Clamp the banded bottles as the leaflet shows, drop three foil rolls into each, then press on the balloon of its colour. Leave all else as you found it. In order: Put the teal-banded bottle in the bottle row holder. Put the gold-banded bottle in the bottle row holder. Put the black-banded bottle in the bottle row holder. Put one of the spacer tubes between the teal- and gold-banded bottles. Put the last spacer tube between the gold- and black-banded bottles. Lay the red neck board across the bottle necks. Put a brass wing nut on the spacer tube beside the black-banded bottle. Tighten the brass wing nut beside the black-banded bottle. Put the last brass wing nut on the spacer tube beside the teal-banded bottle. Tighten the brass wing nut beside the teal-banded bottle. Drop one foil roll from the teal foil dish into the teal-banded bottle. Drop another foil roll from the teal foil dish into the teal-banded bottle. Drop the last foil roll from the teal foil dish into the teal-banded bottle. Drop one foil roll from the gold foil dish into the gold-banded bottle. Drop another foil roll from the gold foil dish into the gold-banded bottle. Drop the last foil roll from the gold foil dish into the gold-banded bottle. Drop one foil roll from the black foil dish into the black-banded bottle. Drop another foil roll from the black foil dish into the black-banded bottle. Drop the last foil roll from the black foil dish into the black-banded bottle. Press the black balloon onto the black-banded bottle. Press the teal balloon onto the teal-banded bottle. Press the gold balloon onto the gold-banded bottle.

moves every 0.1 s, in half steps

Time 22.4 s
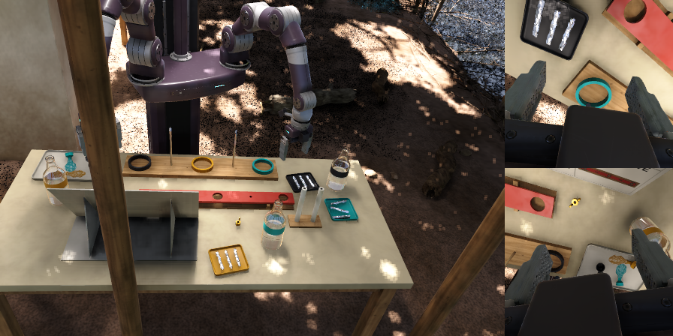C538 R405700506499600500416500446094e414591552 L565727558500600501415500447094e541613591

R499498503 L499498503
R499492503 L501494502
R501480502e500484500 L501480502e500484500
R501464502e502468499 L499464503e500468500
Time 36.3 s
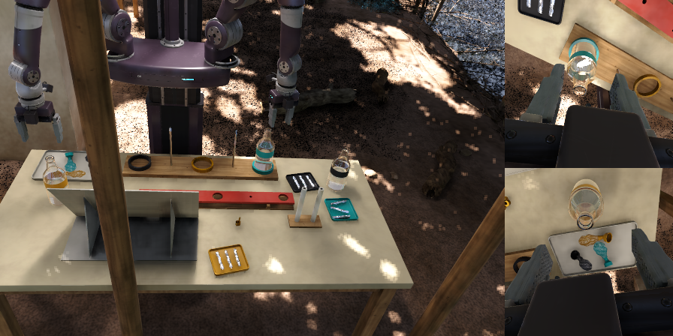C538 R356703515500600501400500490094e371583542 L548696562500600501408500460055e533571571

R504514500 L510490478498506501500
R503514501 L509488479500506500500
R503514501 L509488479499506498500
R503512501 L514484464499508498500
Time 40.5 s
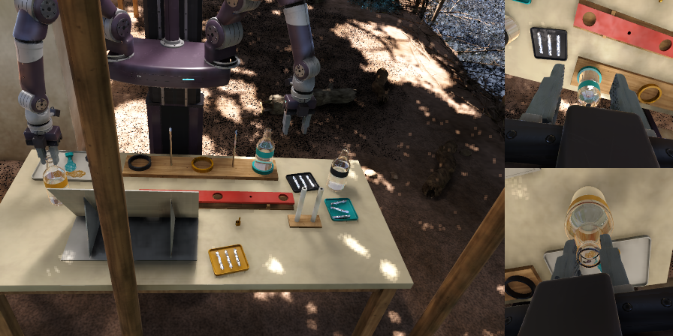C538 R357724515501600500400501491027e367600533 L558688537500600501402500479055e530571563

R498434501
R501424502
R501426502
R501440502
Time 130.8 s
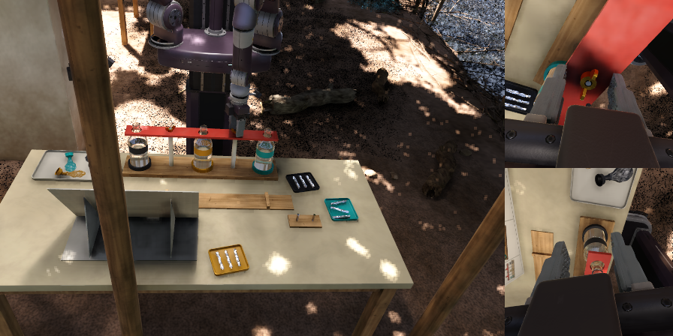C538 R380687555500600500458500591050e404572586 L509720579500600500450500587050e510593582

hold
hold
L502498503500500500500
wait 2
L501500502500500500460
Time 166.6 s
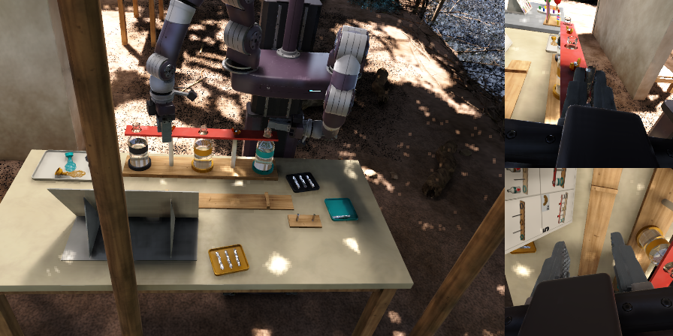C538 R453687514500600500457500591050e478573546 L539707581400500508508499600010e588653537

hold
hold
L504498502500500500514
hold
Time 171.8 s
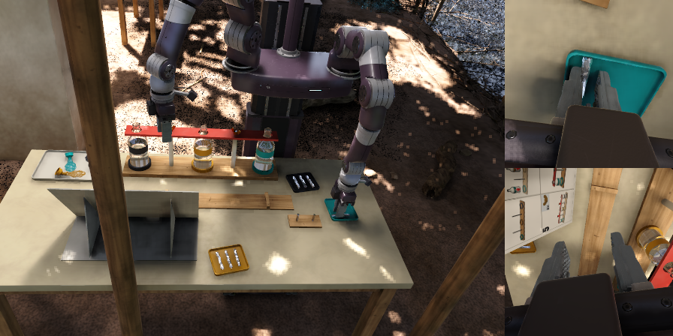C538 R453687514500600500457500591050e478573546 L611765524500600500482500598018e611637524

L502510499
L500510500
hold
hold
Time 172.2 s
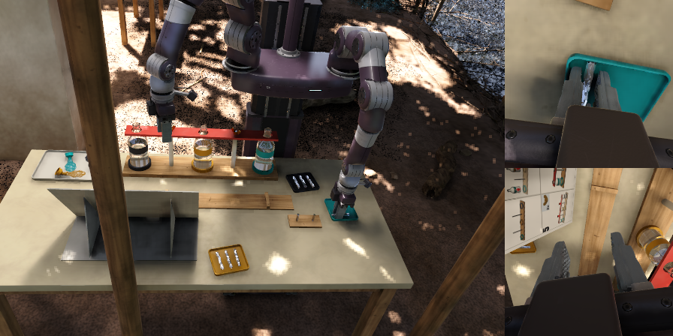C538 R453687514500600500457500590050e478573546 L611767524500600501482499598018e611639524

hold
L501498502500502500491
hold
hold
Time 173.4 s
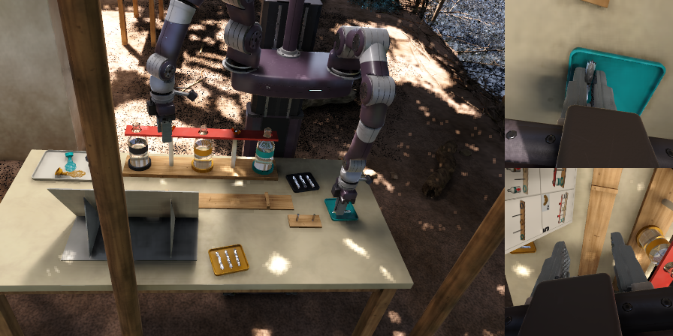C538 R453687514500600500457500590050e478573546 L611760524501600498485502599011e611633524

L470418524477530497500
L450418529475534505500
Re501500502 L433422527476532514500e472442511
L420428525479528524500
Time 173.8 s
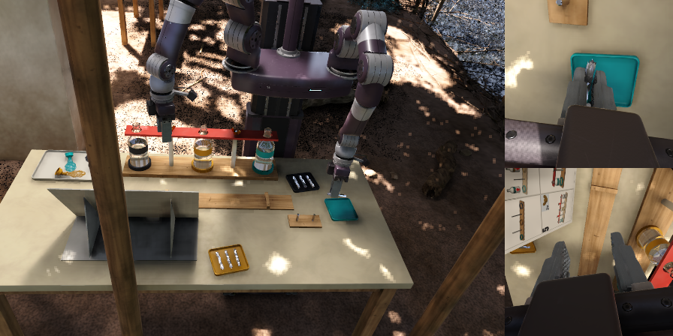C538 R453687514500600500457500591050e478573546 L601743528496598481507520598011e605618527

L413430525482524529500
L409434527485522534500
L405436527488518539500
L403438528494516545500
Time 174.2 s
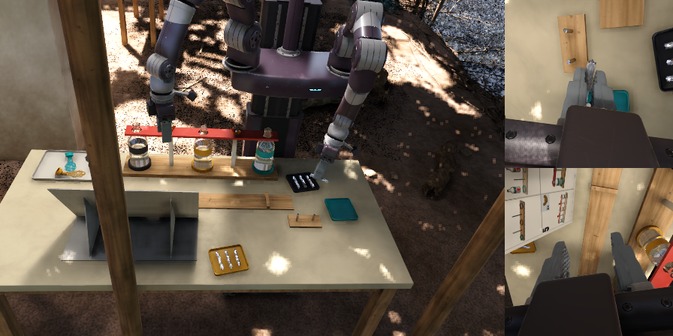C538 R453687514500600500457500590050e478573546 L582729533471591472515533593011e599610529

L402440533498514549500
L402442538503512554500
L400442543508512558500
L406444549512512558500
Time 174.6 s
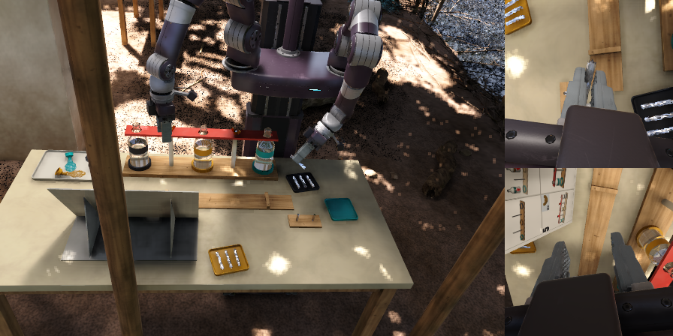C538 R453687514500600500457500590050e478573546 L561717540438575477510537592011e595608530

L412446555517514557500
L418450563518516556500
L428456571522516554500
L443462581526516554500
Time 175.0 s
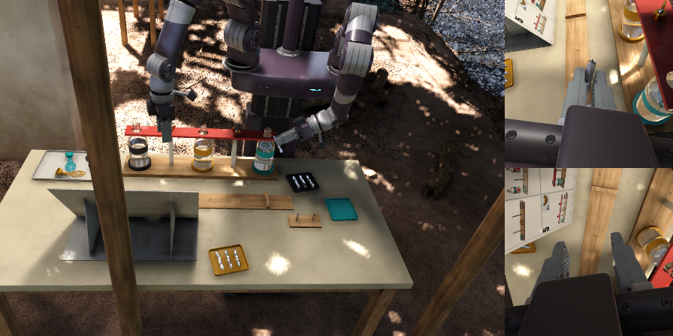C538 R453687514500600500457500590050e478573546 L544707552413548493507527596011e590616529

L457466589530516552500
L476474599531514549500
L492482603531510547500
L507490593527504540500
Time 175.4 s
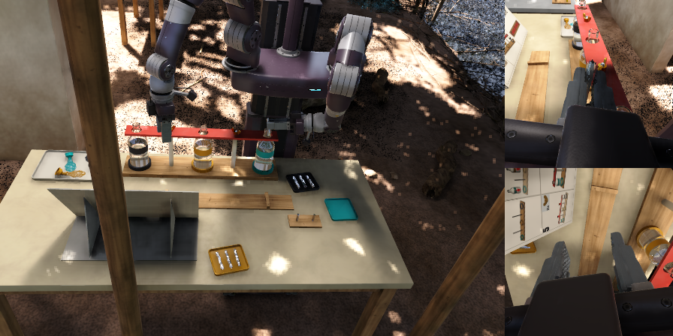C538 R453687514500600500457500591050e478573546 L537701572401515508510508599011e586635531

Re500498500 L516496576520498530500e511596524
L514498545512498516500
L507500517
hold
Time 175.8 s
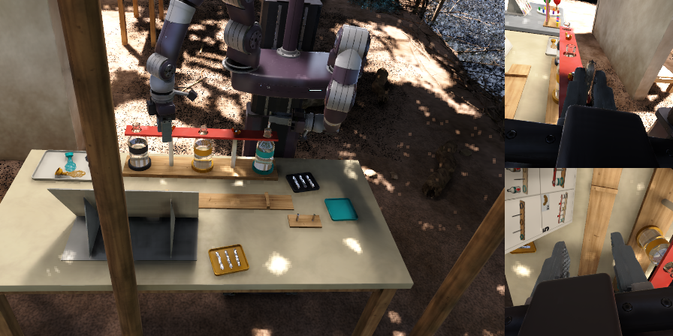C538 R453687514500600500457500591050e478573546 L539701582400501508508499600011e588648534

hold
hold
hold
hold
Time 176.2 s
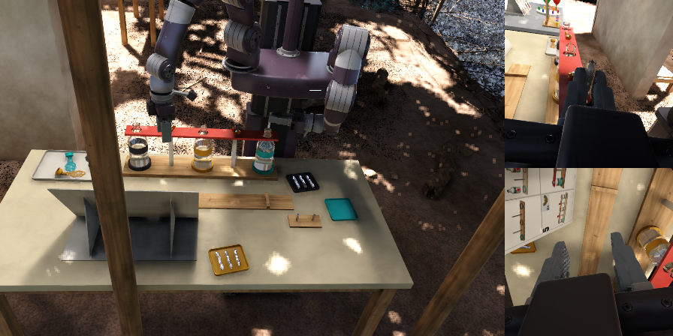C538 R453687514500600500457500591050e478573546 L539701582400501508508499600011e588648534

L502500503
hold
hold
hold
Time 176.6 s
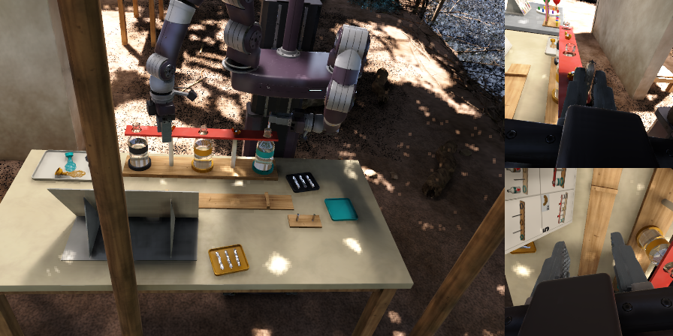C538 R453687514500600500457500591050e478573546 L539701582400501508508499600011e588648534

L503514501
L502528499499498503500
L502536499
L503536501
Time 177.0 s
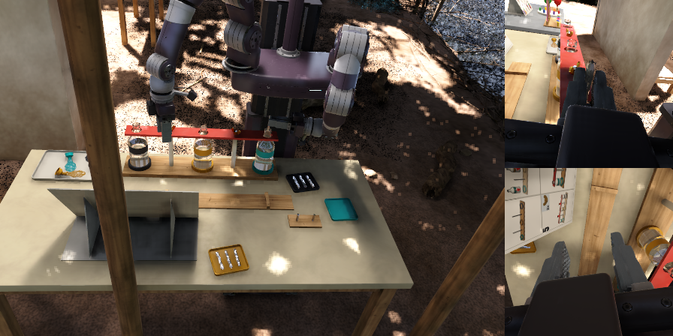C538 R453687514500600500457500591050e478573546 L539706581400499508508500600011e588653536

L503524501
hold
hold
hold
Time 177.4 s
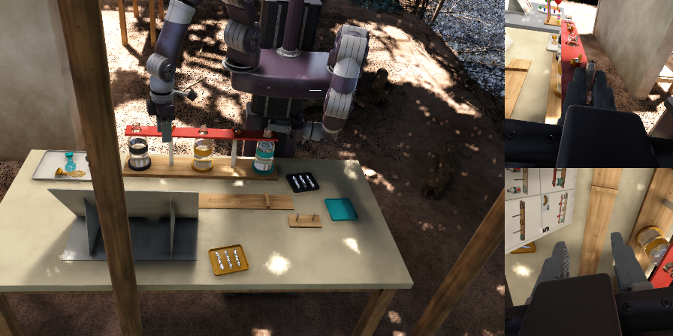C538 R453687514500600500457500591050e478573546 L539709581400499508508500600011e589655537

hold
L502498503500500500513
hold
L501500502
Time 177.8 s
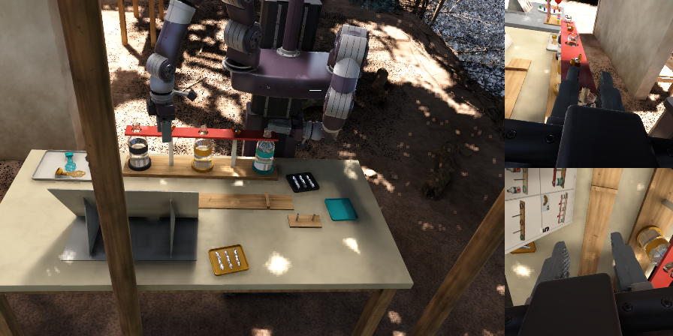C538 R453687514500600500457500590050e478573546 L539709581400500507507500600024e589655537

hold
hold
hold
R524518493494486506500 L500478488499500498500
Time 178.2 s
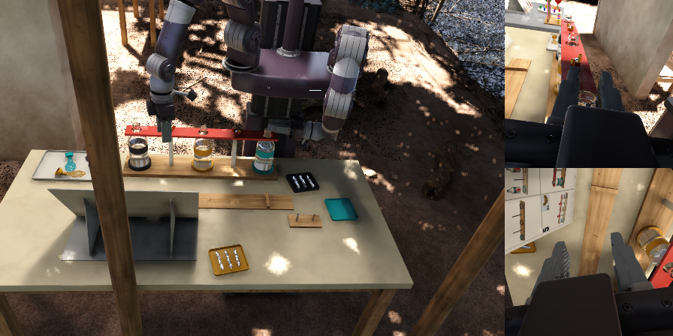C538 R453687514500600500457500591050e478573546 L539709581400500508508500600024e589655537

R547542485487470510500 L497458470498500497500
R566558478484458512500 L496454440495496491500
R573564474481450515500 L495460415493492483500
R576566472479448516500 L502466400489486476500
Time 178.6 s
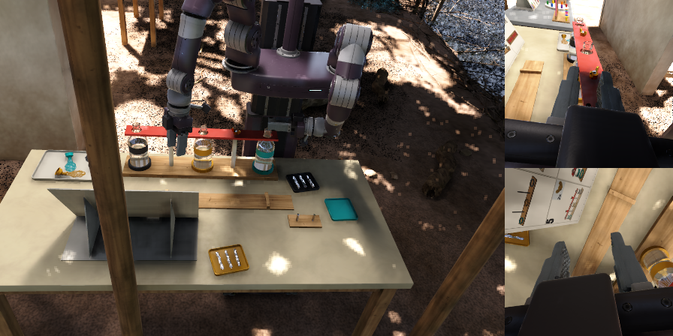C538 R465699509493599489434504575050e483578541 L538701569400508505505502600024e590639530

R579568469478446515500 L514470391485480469500
R579568469478448515500 L529478394484476463500
R580568466478448517500e547570469 L545482398483474459500e518434495
R577568465477450516500 L563486409483472454500
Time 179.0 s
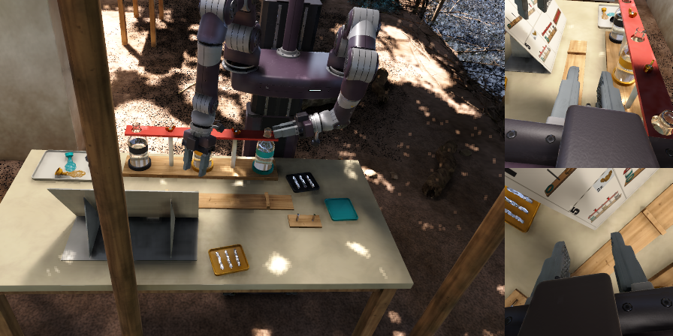C538 R480714501490595471410504544050e491591533 L543697546406532486490515598024e596615526

R576570464476450514500 L578490419486472451500
R574570460475452512500 L589494433486470448500
R571572459475456509500 L596498445488470447500
R569572456473460506500 L603500459493472447500
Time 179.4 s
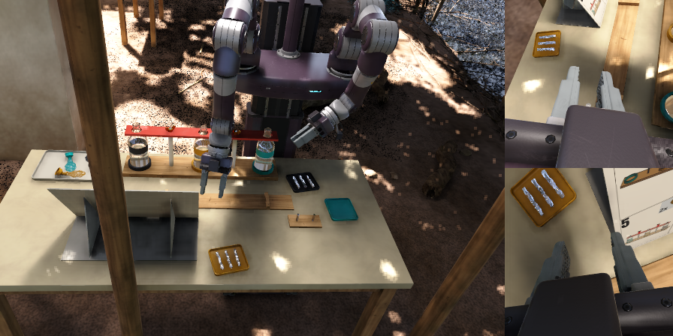C538 R496729492494588453401499511050e500609526 L561695531429561464478530593024e604594531

R566572455473462501500 L611502469494474446500
R565574452473464497500 L618502476499472445500
R562572451474466494500 L621500486504472447500
R555566455475470493500 L623500494511470450500
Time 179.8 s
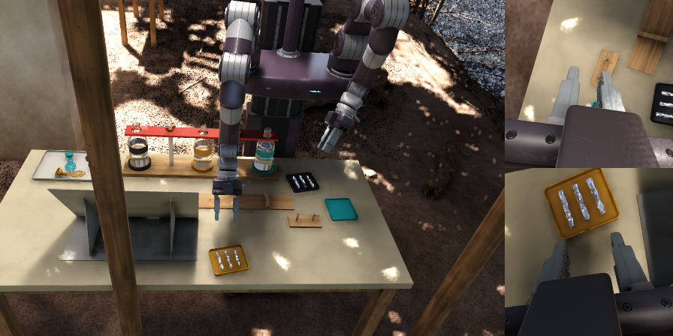C538 R509746482509578438401499485050e504631523 L586695526465581453474540588024e608581540

R543556462478476494500 L625498500514466455500
R525532479486486496500 L624496507519460464500
R509510495494494497500 L622494511521456472500
L617492516523450484500
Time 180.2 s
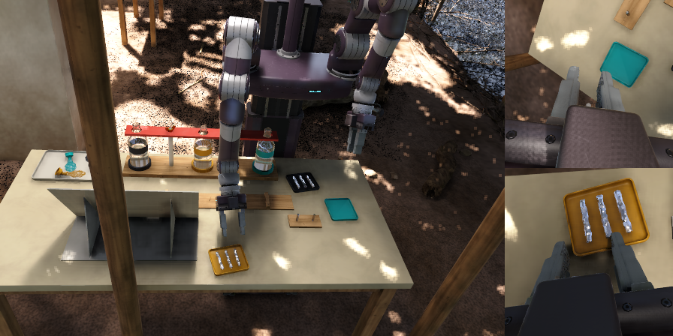C538 R515753476518571432403500474050e505643523 L612695526499591459461538584024e614573547

L611490517522444494500
L603490515520442502500
R501498502 L596490514516442507500
L591486515513442511500
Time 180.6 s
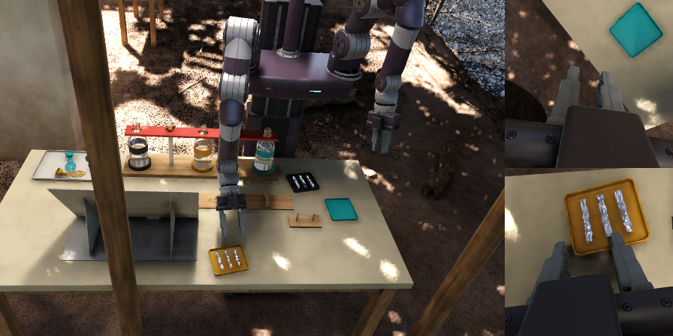C538 R515753476519571432404500474050e505644523 L634693529511596475429525566024e623568553

L588484517514442513500
L586484518514444513500
L587482515512444514500
L589476514511442515500
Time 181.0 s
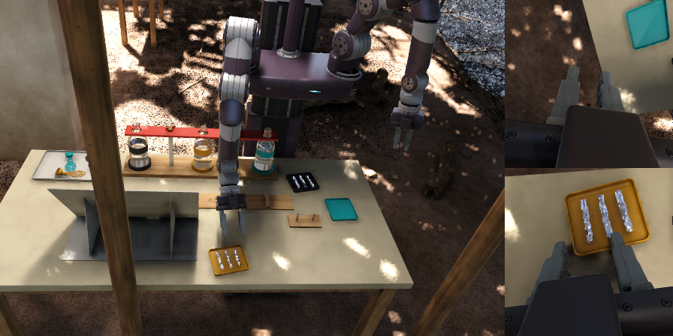C538 R515753476519571432404500474050e505644523 L651689532509599489406512533024e632566557

L587474515511444515500
L576476512512450514500
L560478507511458512500
L534486503508474507500
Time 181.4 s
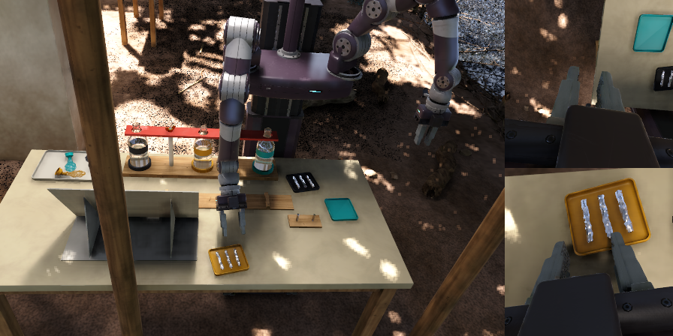C538 R515753476519571432404500474050e505644523 L667684534500600498400500497024e639567560

hold
hold
hold
hold
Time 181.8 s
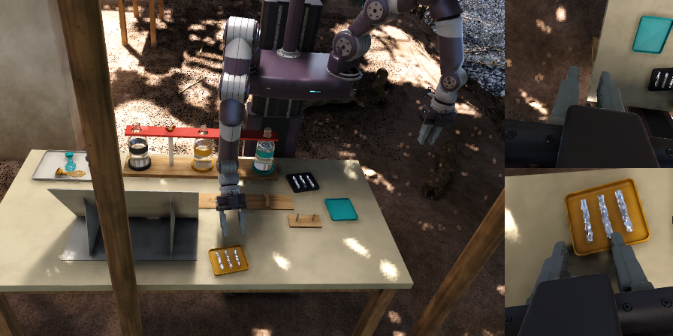C538 R515753476519571432404500474050e505644523 L669684534499600500400499492024e640568560

hold
R497498502 L497498502
hold
hold
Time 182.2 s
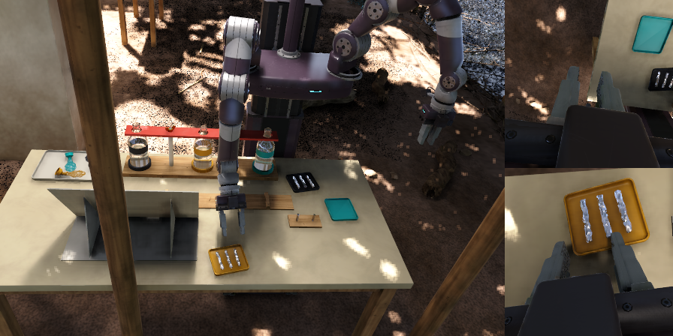C538 R515753476519571432404500474050e504644523 L669684534499600500400499493024e640568560

hold
hold
R509510479500496500470
R517524458500494500500
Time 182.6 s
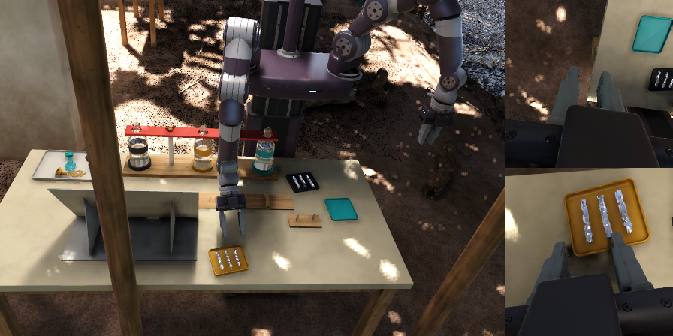C538 R516754475519571432404500473048e505645523 L669684534499600500400499493024e640568560

R515534454
R511538466
R506534483
R500526496
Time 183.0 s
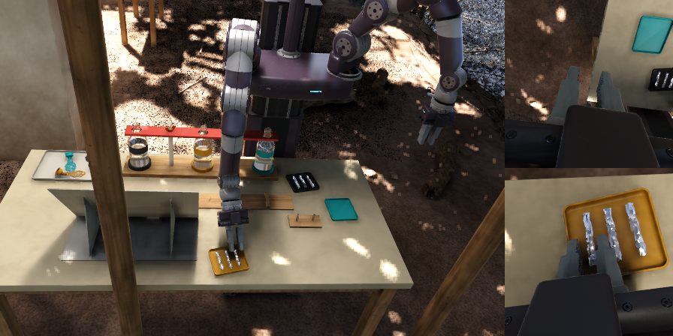C538 R518762467521571432404500471020e507654522 L669684534499600500400499493024e640568560

R498512501
R498502501
hold
hold
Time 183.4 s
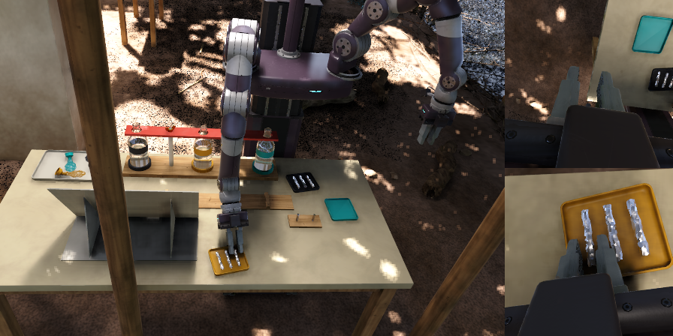C538 R518764467520571432404500471020e507656523 L669684534499600500400499493024e640568560

R499498503500500500489
hold
hold
hold
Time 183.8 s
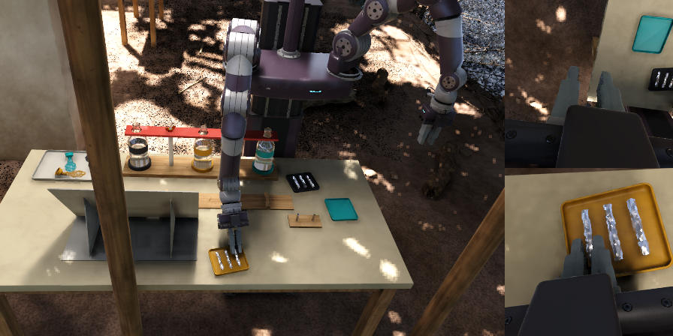C538 R518764467520571432404500471011e507656523 L669684534499600500400499493024e640568560

R498498501500500500497
hold
hold
R498468501501500502500
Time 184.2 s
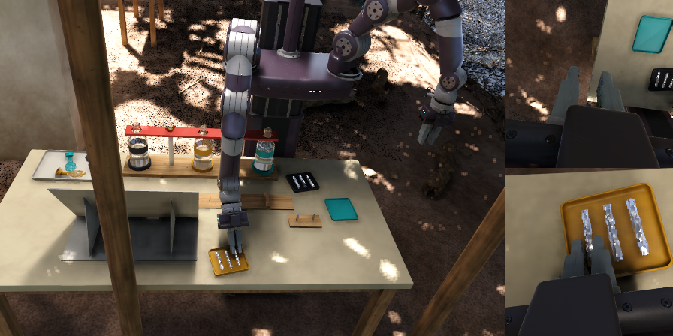C538 R518764467520571432404500471011e507656522 L669684534499600500400499493024e640568560

R494436506505502504500
R482424524516504512500
R468428548526508517500
R455430567533510522500
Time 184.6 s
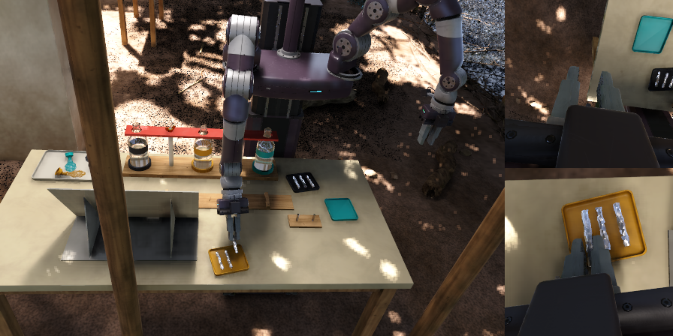C538 R514750472512579440404495474011e507636520 L669684534499600500400499493024e640568560

R449432580539510519500
R447436585543510515500
R446436586544510509500
R448436587543512503500
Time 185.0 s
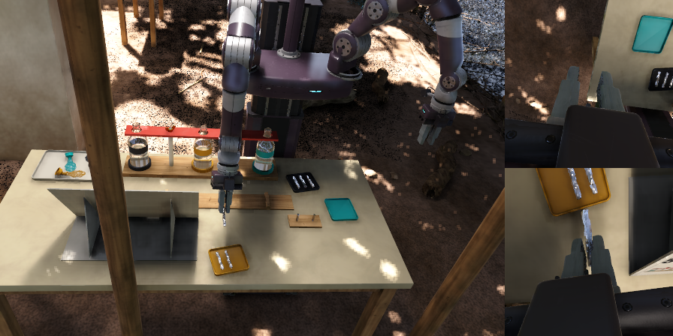C538 R504736489499593464403491479011e505614523 L669684534499600500400499493024e640568560

R451436588543516499500
R457444582542516497500e467430507 Le502500499
R459450574536516495500e463438484 Le500500500
R462452575535518494500e458444478 Le498500501
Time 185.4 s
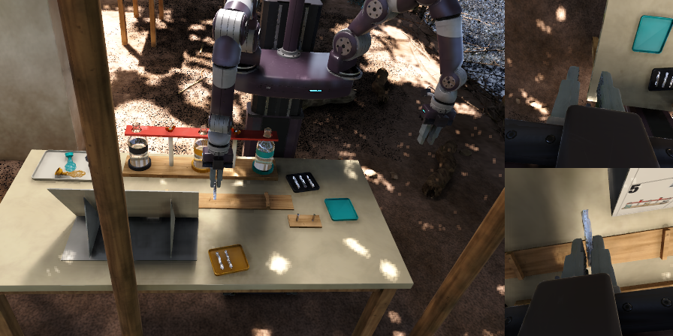C538 R495724506498600491401497488011e498598524 L669684534499600500400499493024e640568560

R459448586539522492500e452448497 Le497502502
R461442596541526488500
R462442602543530487500
R466444607543532487500
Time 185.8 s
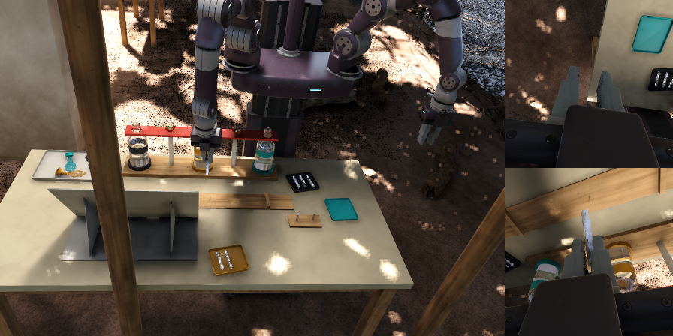C538 R486712524508598519400506508011e487587527 L668684534499600500400499493024e640568560

R469450607543532487500
R470454609542534490500
R475462613543532491500
R477468617542530492500
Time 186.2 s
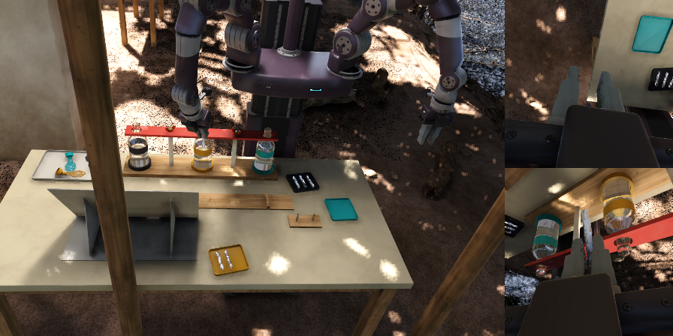C538 R480703547523588543406508534011e475584534 L668684534499600500400499493024e640568560

R482476618540528493500
R487484614536526495500
R490494600529524495500
R494498575521520497500
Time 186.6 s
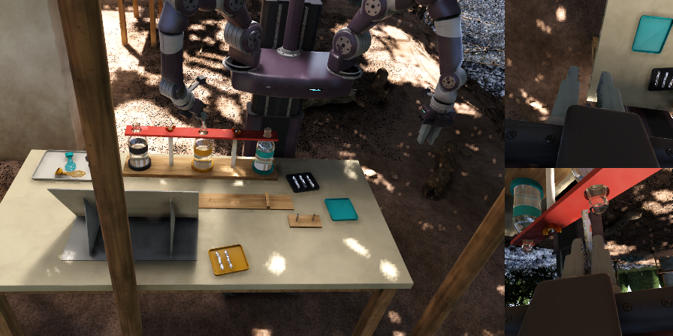C538 R477700570537574556415503553011e461588543 L668684534499600500400499493024e640568560

R498500540513510499500
hold
hold
hold
